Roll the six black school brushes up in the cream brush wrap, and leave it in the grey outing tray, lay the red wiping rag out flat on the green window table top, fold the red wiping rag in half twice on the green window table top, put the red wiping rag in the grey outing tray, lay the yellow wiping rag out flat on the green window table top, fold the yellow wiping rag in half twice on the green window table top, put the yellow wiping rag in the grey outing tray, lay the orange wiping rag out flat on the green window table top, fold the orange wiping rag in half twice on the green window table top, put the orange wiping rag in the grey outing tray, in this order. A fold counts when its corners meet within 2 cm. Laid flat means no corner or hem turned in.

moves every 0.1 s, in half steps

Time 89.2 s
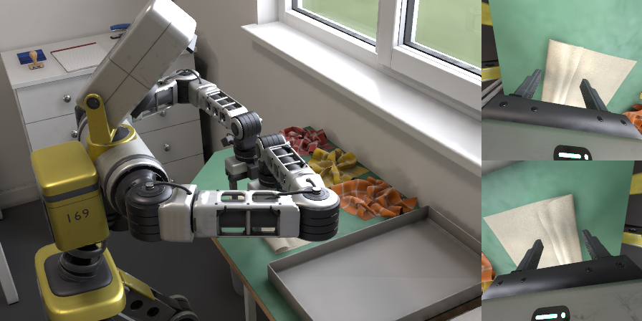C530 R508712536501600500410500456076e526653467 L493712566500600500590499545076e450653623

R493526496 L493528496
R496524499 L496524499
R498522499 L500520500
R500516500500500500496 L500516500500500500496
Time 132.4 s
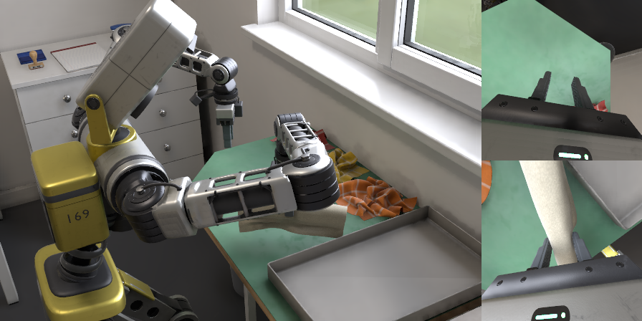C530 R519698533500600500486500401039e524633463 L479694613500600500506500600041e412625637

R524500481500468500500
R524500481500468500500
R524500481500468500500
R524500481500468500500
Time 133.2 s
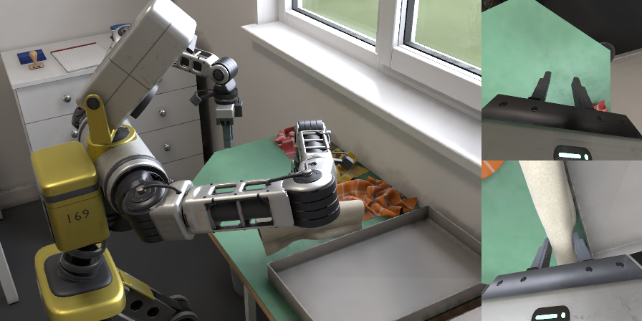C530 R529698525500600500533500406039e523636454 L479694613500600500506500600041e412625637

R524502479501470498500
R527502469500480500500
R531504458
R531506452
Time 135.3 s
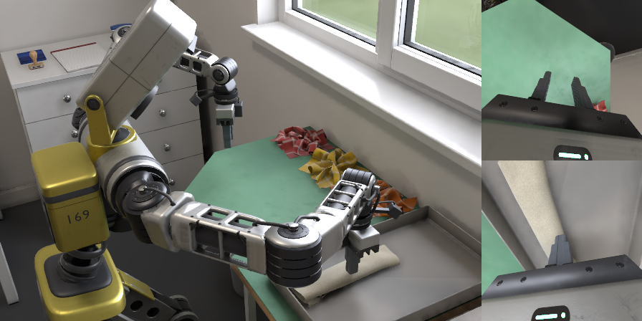C530 R549709491500600500540500408000e514644428 L479694613500600500506500600041e412626637

R499496502500538500500
R499496502500540500517
R499494502500538500500
R499494502500538500512
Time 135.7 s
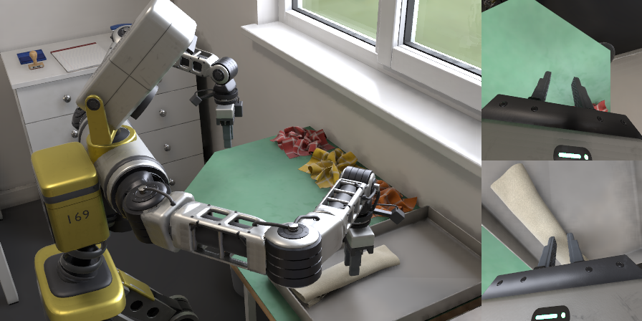C530 R549708491500600500513500401022e514644428 L479694613500600500506500600041e412626637

R499494502500538500500
R501494504500538500511
R500494506500538500500
R500496506500538500512e504490508
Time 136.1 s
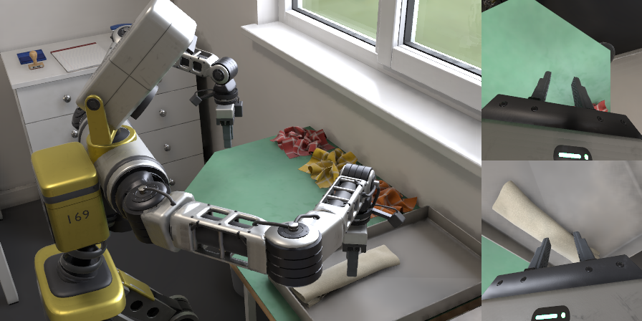C530 R549706492500600500484500401045e514644429 L479694613500600500506500600041e412626637

R501502504500538500500
R501506504500538500512
R501508504500538500500
R501508503500538500511
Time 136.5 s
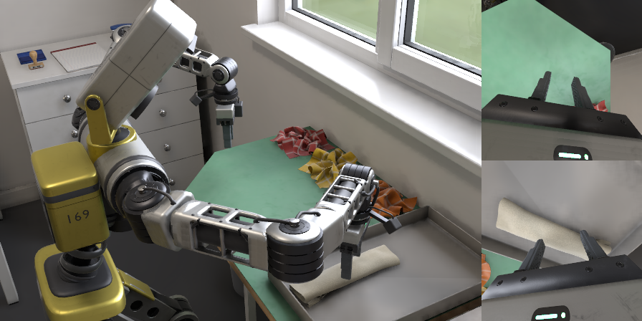C530 R549707493500600500457500410069e515643430 L479694613500600500506500600041e412625637

R501508503500538500500
R499508502500538500510
R499506502500538500500
R499506502500538500500
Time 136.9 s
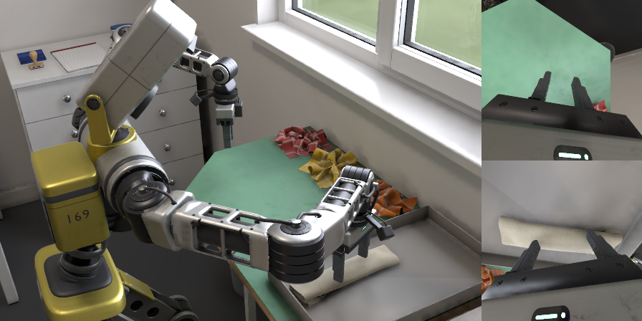C530 R549709493500600500434500425090e515644430 L479694613500600500506500600041e412625637

R499506502500538500500
R499506502500538500500e502496505
R499506502500538500500
R501504503500536500500
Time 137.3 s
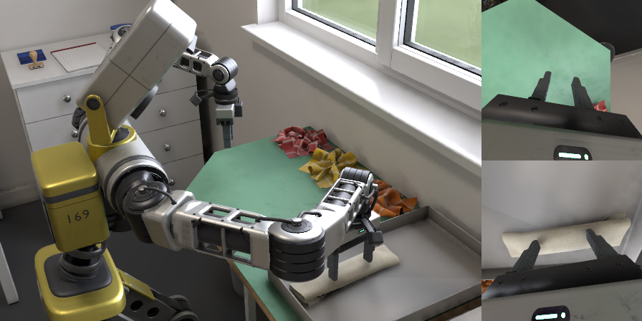C530 R549710494500600500415500447090e515643430 L479694613500600500506500600041e412625637

R500506500500522500500
R500508500500508500500
R498510499
R500510500
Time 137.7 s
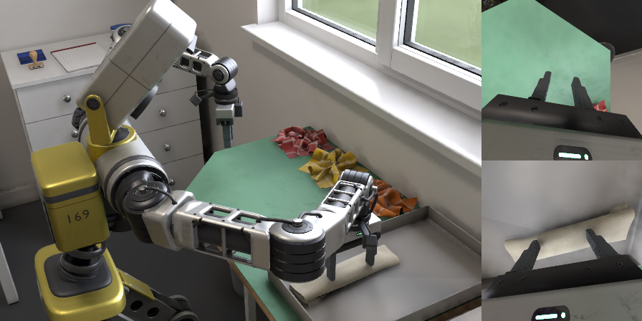C530 R549711494500600500410500456090e516644431 L479694613500600500506500600041e412625637

R500510500
R500508500
R500506500
hold
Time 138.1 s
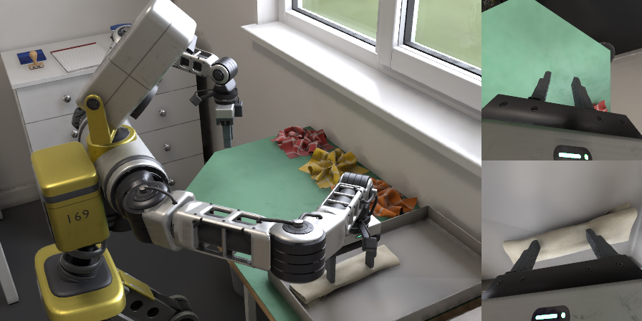C530 R549713494501600500410501456090e516645431 L479694613500600500506500600041e412625637

hold
hold
R497504503
R494504511
R493504514
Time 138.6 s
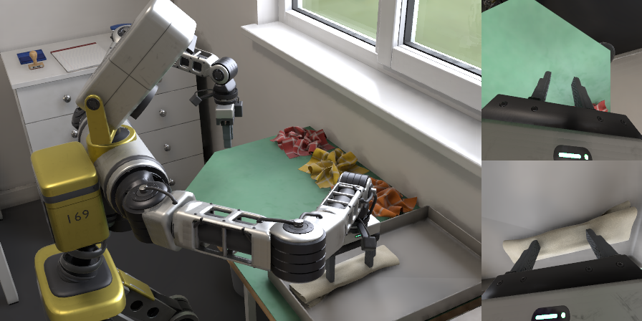C530 R548713495501600500410501456090e516645431 L479694613500600500506500600041e412625637

R493504514
R494506513
R491506514
R491504514
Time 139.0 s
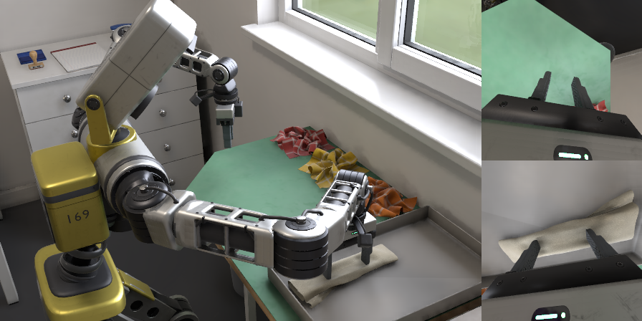C530 R547713498501600500410500456090e517645433 L479694613500600500506500600041e412625637

R493502514
R493502514
R493500514
R494500513
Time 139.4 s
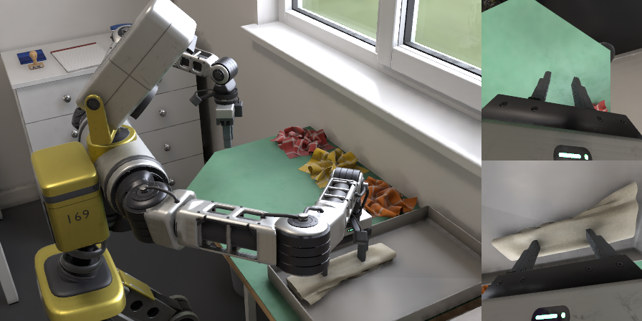C530 R545714501500600500410500456090e518645435 L479694613500600500506500600041e412625637

R494502513
hold
hold
hold
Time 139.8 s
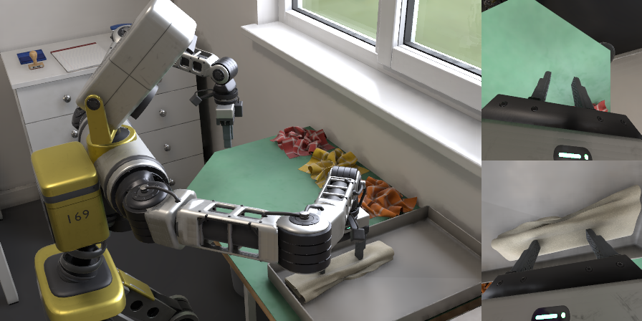C530 R544714502500600500410500456090e519645436 L479694613500600500506500600041e412625637

hold
hold
hold
hold
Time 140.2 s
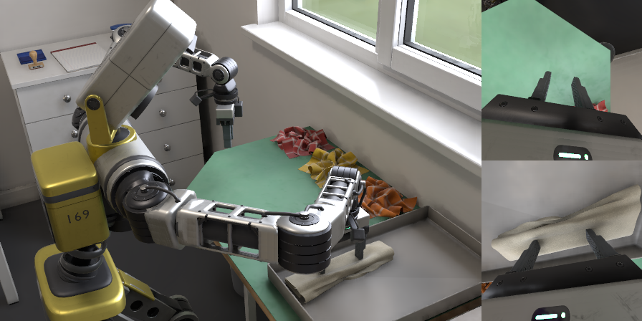C530 R544714502500600500410500456090e519645436 L479694613500600500506500600041e412625637

hold
R499502504
R497504508
R496502511e506492515
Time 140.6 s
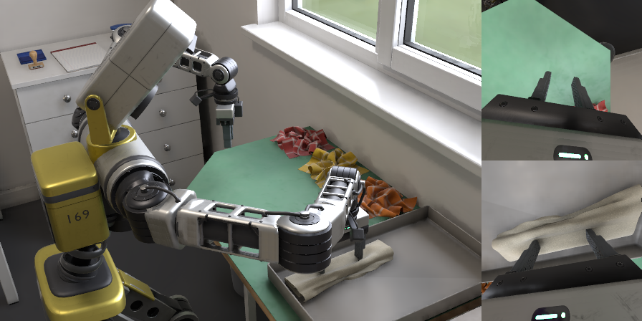C530 R544714503500600500410500456090e519645437 L479694613500600500506500600041e412625637

R494500513
R493502514
R493502514
R493502514
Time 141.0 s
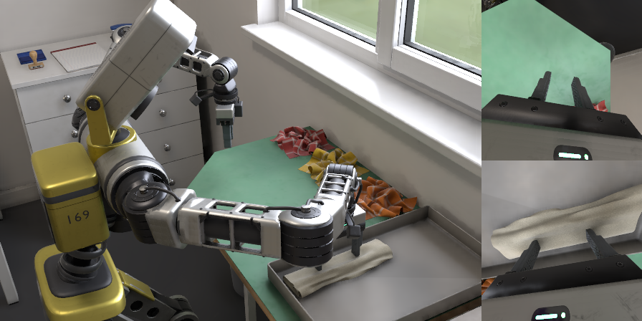C530 R543714506500600500410500456090e520644439 L479694613500600500506500600041e412626637

R493502514
R494502513
R494502513
R493504514
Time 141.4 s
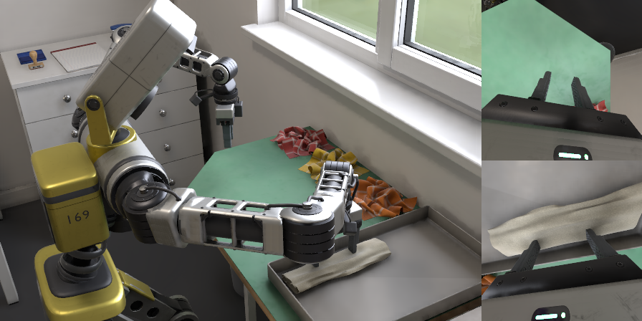C530 R541714509500600500410500456090e521644441 L479694613500600500506500600041e412626637

R494504513
R497502508
hold
hold
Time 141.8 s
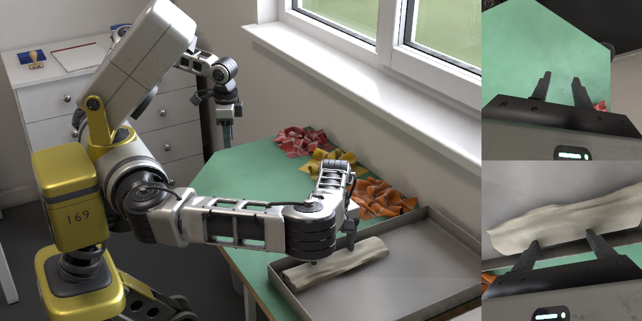C530 R541714510500600500410500456090e521644443 L479694613500600500506500600041e412626637

hold
R500502500
hold
R500494500
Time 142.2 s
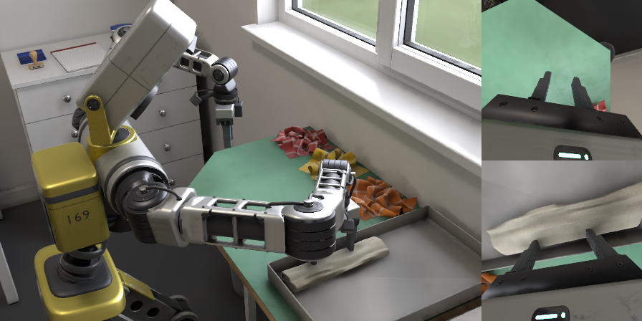C530 R541714510500600500410500456090e521644443 L479694613500600500506500600041e412626637

R498486499
R498478499500502500500
R496472499500506500500
R491468497500518500500
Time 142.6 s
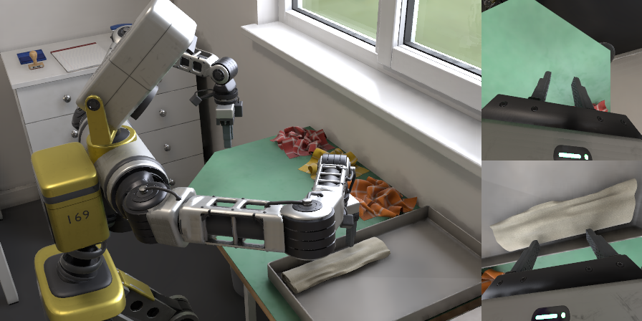C530 R540710510500600500409500458090e521642442 L479694613500600500506500600041e412626637

R484468497500532500497
R477470494500538500500
R471474492500540500491
R463478492499540502500e491482484
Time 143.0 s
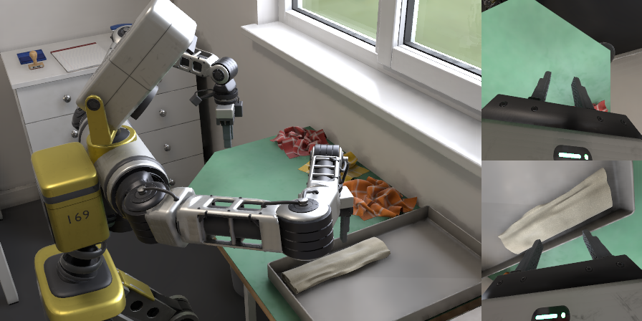C530 R535704509501600500402501482078e519640439 L479694613500600500506500600041e412626637

R459482490499538502492
R455490489500538500500
R451496488500540500492
R451498490500540500500
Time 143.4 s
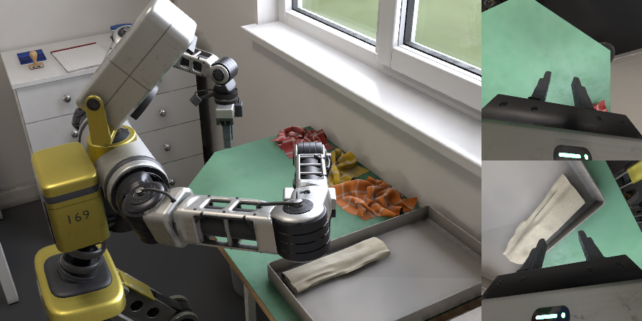C530 R526701507501600500401501511062e517638435 L479694613500600500506500600041e412626637

R451500490499538502491
R453502488499538502500
R453504488500540500492
R455506491500540500500
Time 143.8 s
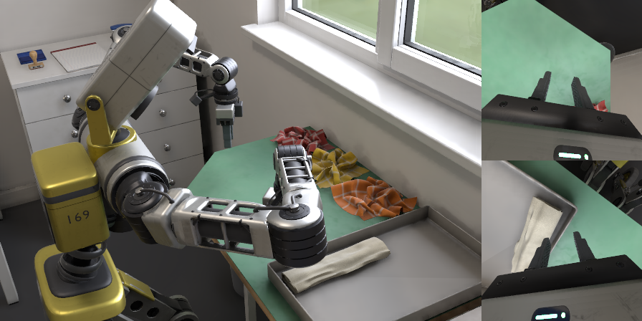C530 R516701504500600500408500539045e516638433 L479694613500600500506500600041e412626637

R458508492500540500495
R461508491500538500500
R463508492501538503500e496496494
R465506492501540503500
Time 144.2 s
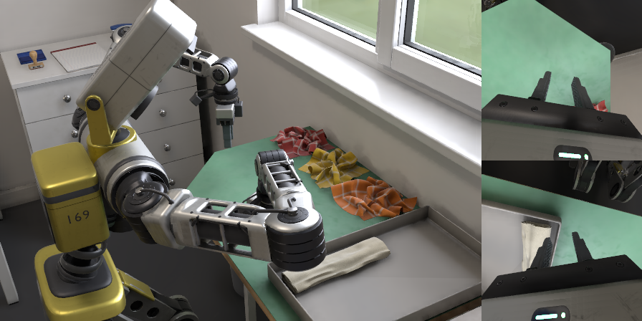C530 R507703502500600500423500563040e515638431 L479694613500600500506500600041e412626637

R468506493500540500500
R474506495500540500500
R479504495500538500500
R486502497500526500500
